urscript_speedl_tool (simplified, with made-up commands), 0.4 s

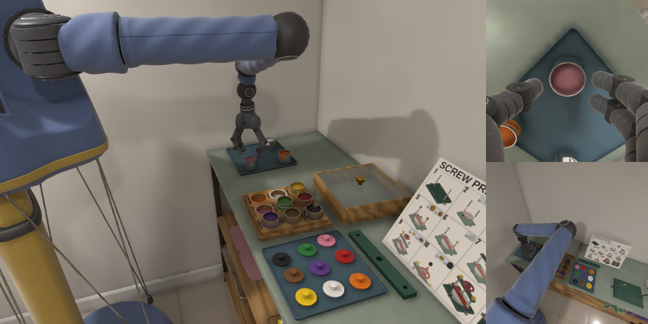R -11 661 1325, 0 100 0, -86 0 51, 57, tips 0 -41 177, 15 39 178, -15 39 178. Camera 749, -3 47 88, 100 6 0

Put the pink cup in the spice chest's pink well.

speedl(in_tool([0.000, -0.004, 0.086, 0.00, 0.00, 0.00]), a=5)
rq_move(158)
set_thumb([0.000, 0.000, 0.000])
set_index([0.000, 0.000, 0.000])
set_middle([0.000, 0.000, 0.000])
